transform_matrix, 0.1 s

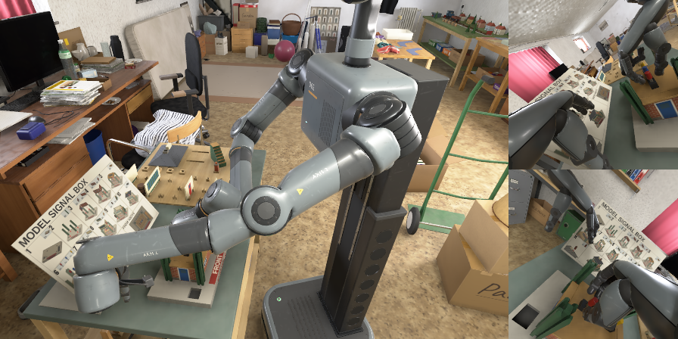R 524 45 138, 6 -3 -100, 93 -35 6, 23, tips 16 27 124, 25 66 125, 6 66 125, -13 40 66. L 683 126 154, 3 -27 -96, -13 95 -27, 96, tips 17 13 122, 29 -106 123, 6 -107 125, -18 -107 121. Base. Camera 475 682 829, -20 -80 -57, -97 23 1
right matrix: 0.351 0.935 0.057 0.524 0.936 -0.350 -0.025 0.045 -0.004 0.063 -0.998 0.138; gripper: 0.023; thumb: 0.016 0.027 0.124; index: 0.025 0.066 0.125; middle: 0.006 0.066 0.125; ring: -0.013 0.040 0.066
left matrix: -0.992 -0.125 0.034 0.683 -0.130 0.955 -0.268 0.126 0.001 -0.270 -0.963 0.154; gripper: 0.096; thumb: 0.017 0.013 0.122; index: 0.029 -0.106 0.123; middle: 0.006 -0.107 0.125; ring: -0.018 -0.107 0.121
base: 0.000 0.000 0.000

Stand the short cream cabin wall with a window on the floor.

right matrix: 0.351 0.935 0.057 0.524 0.936 -0.350 -0.025 0.046 -0.003 0.063 -0.998 0.144; gripper: 0.022; thumb: 0.017 0.028 0.124; ring: -0.013 0.040 0.067
left matrix: -0.992 -0.125 0.034 0.683 -0.130 0.955 -0.267 0.126 0.001 -0.270 -0.963 0.155
